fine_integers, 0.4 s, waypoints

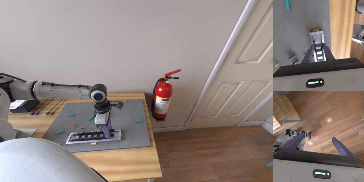R 341 -378 294, 0 0 -100, 0 -100 0, 128. L 313 328 54, -8 -6 -99, -81 -58 10, 39. Base. Head 31 37. Camera 144 45 560, 68 42 -60, 52 -85 0
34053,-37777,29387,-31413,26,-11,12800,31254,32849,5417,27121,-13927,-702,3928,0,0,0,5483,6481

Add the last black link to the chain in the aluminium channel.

34073,-37750,29387,-31416,26,-6,12800,31059,32679,4653,27945,-14352,36,2934,-6,2,-1,5475,6483
